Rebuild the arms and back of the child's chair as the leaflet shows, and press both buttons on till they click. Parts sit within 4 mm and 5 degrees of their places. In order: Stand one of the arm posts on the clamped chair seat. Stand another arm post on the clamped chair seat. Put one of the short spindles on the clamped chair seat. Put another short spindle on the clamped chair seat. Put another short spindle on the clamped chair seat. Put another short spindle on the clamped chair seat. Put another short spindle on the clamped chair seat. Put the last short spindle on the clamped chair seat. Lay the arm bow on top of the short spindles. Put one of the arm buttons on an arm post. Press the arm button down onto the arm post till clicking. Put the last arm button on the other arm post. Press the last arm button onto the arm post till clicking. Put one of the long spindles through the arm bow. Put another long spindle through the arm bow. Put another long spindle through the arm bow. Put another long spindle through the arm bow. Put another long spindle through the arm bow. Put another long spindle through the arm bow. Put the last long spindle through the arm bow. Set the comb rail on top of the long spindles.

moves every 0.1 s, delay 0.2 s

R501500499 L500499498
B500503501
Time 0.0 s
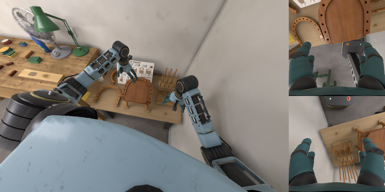C561 R546638308500600500409500542112t519434631i519566631m481566631r481434631e570606239 L469635362500600500591500458112t519566631i519434631m481434631r481566631e419589304 E525561

B501510505
R499499499 B501520510
B501531514
B502540518
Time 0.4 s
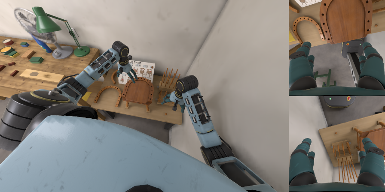C561 R545638309500600500409500542112t519434631i519566631m481566631r481434631e568606240 L468634362500600500591500458112t519566631i519434631m481434631r481566631e417589305 E525561

L495501501 B502547521
B502552524
B502556526
B502558527
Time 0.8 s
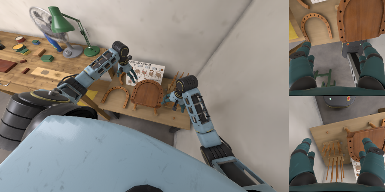C561 R546638308500600500409500542112t519434631i519566631m481566631r481434631e570606239 L469635362500600500591500458112t519566631i519434631m481434631r481566631e419589304 E525561

B502558526
B502555525
B501551524
B501544521
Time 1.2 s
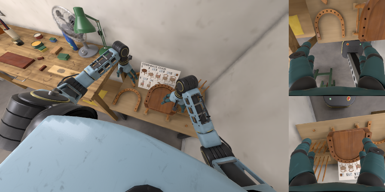C561 R546638308500600500409501542112t519434631i519566631m481566631r481434631e570606239 L469635361500600500591499458112t519566631i519434631m481434631r481566631e420589304 E525561

B502537517
B502528513
B501518508
hold
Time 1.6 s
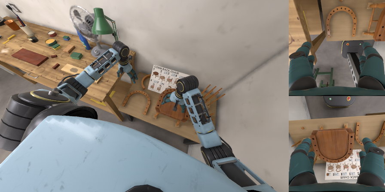C561 R547638308501600500409501542112t519434631i519566631m481566631r481434631e572606239 L470635361501600500591499458112t519566631i519434631m481434631r481566631e421589304 E525561

hold
hold
B500500500 E491498
E467493
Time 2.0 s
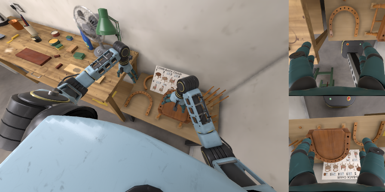C561 R546638308500600500409500542112t519434631i519566631m481566631r481434631e570607239 L470634361500600500591500458112t519566631i519434631m481434631r481566631e419589304 E525561

E435486
E407480
E394478
E403479
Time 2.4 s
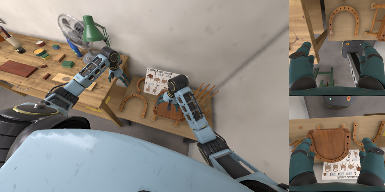C559 R529639315501600500402501522112t519434631i519566631m481566631r481434631e567607253 L442636351500600500598499478112t519566631i519434631m481434631r481566631e406590284 E513559

E431485
hold
hold
hold
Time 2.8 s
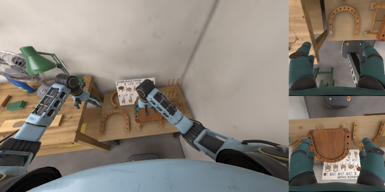C554 R498640319500600500401500488112t519434631i519566631m481566631r481434631e555609273 L405637324500600500599500512112t519566631i519434631m481434631r481566631e393592248 E493555

hold
hold
hold
hold
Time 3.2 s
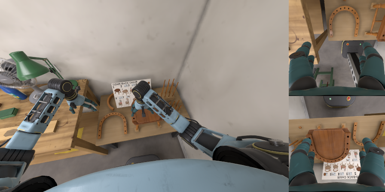C554 R497641319500600500401500486112t519434631i519566631m481566631r481434631e554609274 L404637322500600500599500514112t519566631i519434631m481434631r481566631e393592246 E492554

R501500500500501500500
R503500502501504500500
R505501506502510500500e506497505
R509502511504517501500e512496509
R512503516505524501500e518493513
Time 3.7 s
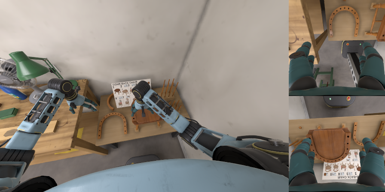C554 R497641319501600500401501489112t519434631i519566631m481566631r481434631e555609274 L404637322500600500599500514112t519566631i519434631m481434631r481566631e393592246 E492554

R516504522507531502500e522491515
R520504526507539503500e527488517
R524504531508545505500e531485518
R529503534509551507500e535482518
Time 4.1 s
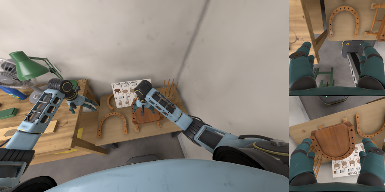C554 R501642325501600506401500517112t519434631i519566631m481566631r481434631e561606278 L404637322500600500599500514112t519566631i519434631m481434631r481566631e393592246 E492554

R534501536509557509500e539479518
R539499538509561512500e541476517
R543497540508565514500e542473516
R547494540508567517500e543470513
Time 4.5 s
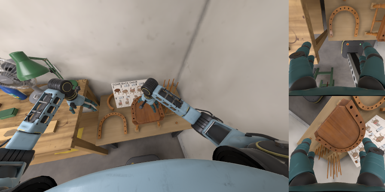C554 R510643337500599516428489568112t519434631i519566631m481566631r481434631e573600284 L404637322500600500599500514112t519566631i519434631m481434631r481566631e393592246 E492554

R550492539507569519500e543467510
R552489538507569521500e542466507
R554486536506568522500e539466504
R554484533506566523500e536467500
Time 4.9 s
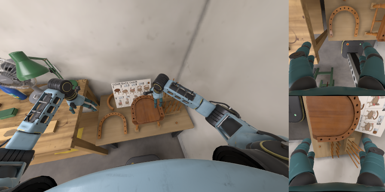C554 R525641350498597526497474597112t519434631i519566631m481566631r481434631e587590288 L403637322500600500599500514112t519566631i519434631m481434631r481566631e393592246 E492554

R552483529505562523500e533469497
R549482525505557522500e529471495
R545482521505551521500e526474494
R540483517504545519500e522476494
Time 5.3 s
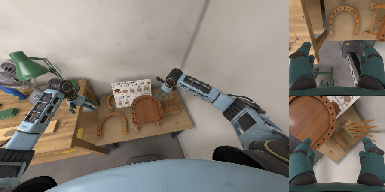C554 R542637362496594535569477569112t519434631i519566631m481566631r481434631e599579287 L403637322500600500599500514112t519566631i519434631m481434631r481566631e392592246 E492554

R534486513503537517500e517482494
R527488510503529514500e513485495
R519491506502520510500
R511494503501512506500
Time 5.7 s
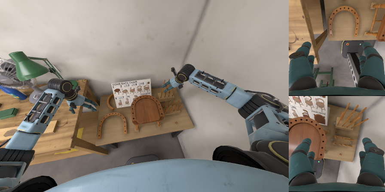C554 R554631368495591541596494526112t519434631i519566631m481566631r481434631e605572285 L403637322500600500599500514112t519566631i519434631m481434631r481566631e392592246 E492554

hold
hold
hold
hold
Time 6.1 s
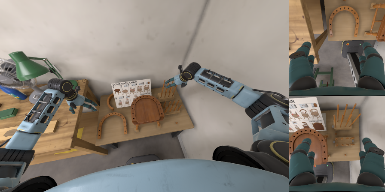C554 R558630369494590543599500512112t519434631i519566631m481566631r481434631e607571284 L403637322500600500599500514112t519566631i519434631m481434631r481566631e392592246 E492554

hold
hold
R499499498
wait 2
R500499498
hold
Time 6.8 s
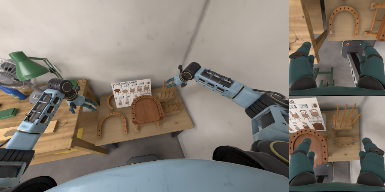C554 R558629369494590543599500512112t519434631i519566631m481566631r481434631e607571284 L403637322500600500599500514112t519566631i519434631m481434631r481566631e392592246 E492554

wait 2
Rt500512500i500488500m500488500r500512500
R500499499501500499500
Rt500511500i500489500m500489500r500511500
Rt500510499i500490499m500490499r500510499
R500500498500500500500t500511500i500489500m500489500r500511500
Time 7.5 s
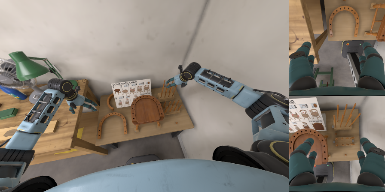C554 R558629369495590543599500512095t519445631i519556632m481556632r481444632e607571284 L403637322500600500599500514112t519566631i519434631m481434631r481566631e392592246 E492554

Rt500511500i500489500m500489500r500511500
Rt500512500i500489500m500489500r500511500
Rt500512500i500489500m500489500r500511500
Rt500512500i500489500m500489500r500511500
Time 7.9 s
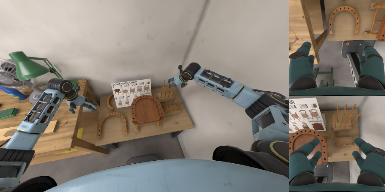C554 R558629369495590543599500512072t519457631i519545631m481545631r481455631e607571284 L403637322500600500599500514112t519566631i519434631m481434631r481566631e392592246 E492554

R500500499t500512500i500489500m500489500r500511500 L500501499
R500504499t500510500i500488500m500488500r500512500e499505501 L500504499e501505502
R500509499t500505500i500489500m500489500r500510500e499510501 L500509499e501510502
R500514499t500503500i500494500m500494500r500506500e499516501 L500514499e500516501
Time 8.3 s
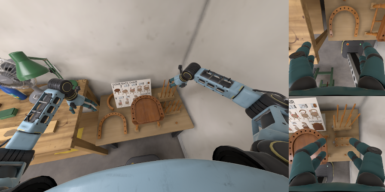C554 R558630369495590543599500512045t519471631i519533632m481533631r481467632e607571284 L403637322500600500599500514112t519566631i519434631m481434631r481566631e392592246 E492554

R500519499t500503499i500497499m500497499r500503499e499521501 L500519499e500521501
R500524499t500501500i500498500m500498500r500502500e499526501 L500525499e501525501
R500529499e498528501 L500530499e501528501
R500533499i500499500m500499500r500501500e498530501 L500533499e502529501
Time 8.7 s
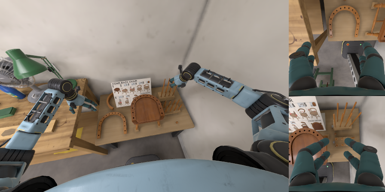C554 R558630369495590543599500512032t519476631i519525631m481525631r481475631e607572284 L403637322500600500599500514112t519566631i519434631m481434631r481566631e392593246 E492554

R500532499e498530501 L500532499e502529501
R500530498e499529501 L501529498e501528501
R500528498e499528501 L501527498e501528501
R501527498e499528501 L500527498e501528501
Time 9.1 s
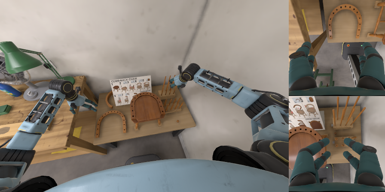C554 R558631369495590543599500512031t519476631i519523631m481523631r481476631e606573284 L403639322500600500599500514112t519566631i519434631m481434631r481566631e393593246 E492554

R501526499e499528501 L500526499e501527502
R500526499e499528501 L500527499e501527502
R500526499e499528501 L500526499e500527502
R500527499e499529501 L500527499e500528501
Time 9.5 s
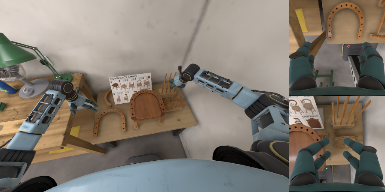C554 R558631369495590543599500512031t519476631i519523631m481523631r481476631e607572284 L403639322500600500599500514112t519566631i519434631m481434631r481566631e393592246 E492554

R500528499e499529501 L500528499e501528501
R500527499e499528501 L500527499e501528501
R500526499e499528501 L500526499e501527502
R500525499e499527501 L500525499e500527502
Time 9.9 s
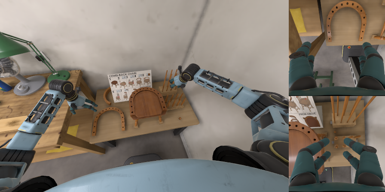C554 R558631369495590543599500512031t519476631i519523631m481523631r481476631e606573284 L403639322500600500599500514112t519566631i519434631m481434631r481566631e393593246 E492554

R500526499e499528501 L500526499e500527502
R500528499e499528501 L500528499e501528501
R500527499e499528501 L500527499e501528501
R500527499e499528501 L500527499e501528501
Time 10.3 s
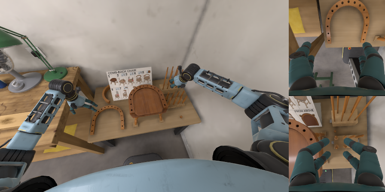C554 R558631369495590543599500512031t519476631i519523631m481523631r481476631e606573284 L403639322500600500599500514112t519566631i519434631m481434631r481566631e393593246 E492554

R500526499e499528501 L501526499e501528501
R500526499e499528501 L501526499e500527501
R500527499e499528501 L500527499e501528501
R500527499e499528501 L500527499e501528501
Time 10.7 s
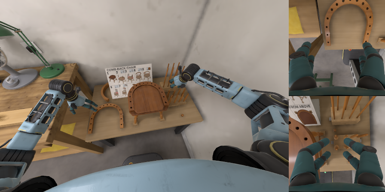C554 R558631369495590543599500512031t519476631i519523631m481523631r481476631e606573284 L403639322500600500599500514112t519566631i519434631m481434631r481566631e393593246 E492554

R500527499e499528501 L500527499e501528501
R500526499e499528500 L500527499e500527501
R500526499e499528500 L500526499e500527501
R500525499e499528500 L500525499e500527501
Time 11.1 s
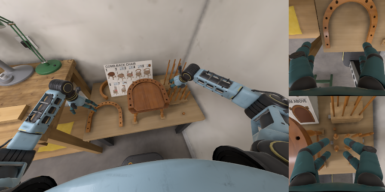C554 R558631369495590543599500512031t519476631i519523631m481523631r481476631e606573284 L403639322500600500599500514112t519566631i519434631m481434631r481566631e393593246 E492554

R500523499e500527501 L500523499e500527502
R500519499e500524501 L500519499e500524502
R501514499e500518501 L500514499e500518502
R500508499 L500508499e500511502
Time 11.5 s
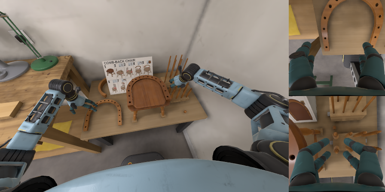C554 R558630369495590543599500512031t519476631i519523631m481523631r481476631e607572284 L403638322500600500599500514112t519566631i519434631m481434631r481566631e392593246 E492554

L500504499
R500501499
hold
hold
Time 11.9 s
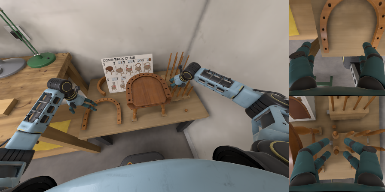C554 R558629369495590543599500512031t519476631i519523631m481523631r481476631e607571284 L403637322500600500599500514112t519566631i519434631m481434631r481566631e392592247 E492554

R500507498
R499513498
R499521498500500501500
R499525498
R500525498
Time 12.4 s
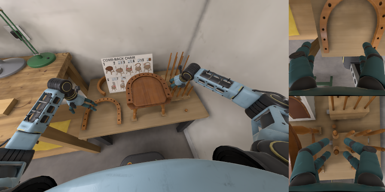C554 R558632369495590543599500512031t519476631i519523631m481523631r481476631e606572284 L403637322500600500599500514112t519566631i519434631m481434631r481566631e392592247 E492554

R500521498
R500514499
R500507499
hold
